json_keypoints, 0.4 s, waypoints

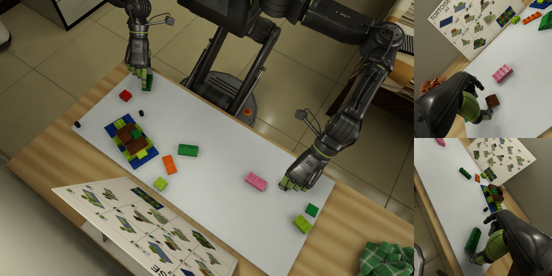R 369 -67 61, 1 0 -100, 86 52 1, 56, tips 15 -2 124, 15 95 125, 6 44 74, -10 40 66, -22 39 59. L 415 535 62, 0 0 -100, -99 15 0, 32, tips 15 -14 124, 15 -79 125, 7 -44 74, -10 -40 66, -22 -39 60. Base. Camera 808 480 877, -39 -25 -89, -58 81 3
{"right": {"points": [367.7, -67.2, 181.1, 336.5, -86.2, 60.7, 401.4, -47.0, 61.5], "thumb": [14.6, -1.6, 124.2], "index": [15.0, 95.0, 125.2], "middle": [6.3, 43.5, 73.8], "ring": [-10.0, 40.2, 65.9], "little": [-21.6, 38.9, 59.4]}, "left": {"points": [414.8, 534.3, 182.3, 388.9, 538.5, 62.4, 440.5, 530.6, 62.3], "thumb": [14.9, -14.4, 124.0], "index": [15.2, -79.5, 125.3], "middle": [6.7, -43.6, 73.8], "ring": [-10.0, -39.7, 66.0], "little": [-21.5, -38.9, 59.5]}, "base": [0.0, 0.0, 0.000]}

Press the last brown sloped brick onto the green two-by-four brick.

{"right": {"points": [367.8, -67.4, 180.4, 336.2, -86.4, 60.0, 401.6, -46.9, 60.8], "index": [14.5, 95.5, 125.1], "middle": [6.3, 43.6, 73.6], "ring": [-10.0, 40.3, 66.1], "little": [-20.6, 38.7, 59.0]}, "left": {"points": [414.5, 535.0, 179.3, 388.4, 539.5, 59.4, 439.9, 531.6, 59.2], "thumb": [14.8, -14.5, 124.0], "index": [15.4, -79.4, 125.2], "middle": [6.7, -43.7, 73.9], "ring": [-10.0, -39.7, 65.4], "little": [-21.0, -39.1, 58.8]}}
